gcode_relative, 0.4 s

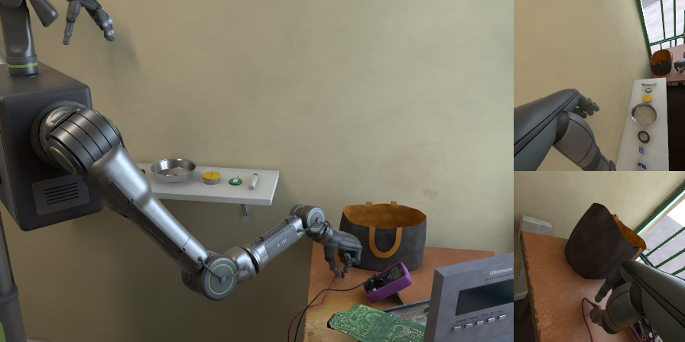R 771 -327 30, 9 -9 -99, 98 -14 10, 4, tips 17 40 147, 19 71 149, 8 51 84, -12 47 75, -26 47 67. L 338 368 661, 0 0 -100, -100 0 0, 114, tips 18 13 147, 25 -124 148, 5 -124 149, -15 -125 145, -33 -123 122. Camera -230 -1247 889, 55 74 -38, 80 -60 0

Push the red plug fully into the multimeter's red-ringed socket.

T1 G91 G1 X0.0 Y0.0 Z0.0 A0.0 B0.0 C0.0 S0.1
T1 M100 (thumb) 0.3 7.4 0.8
T1 M100 (index) 0.7 -6.4 0.2
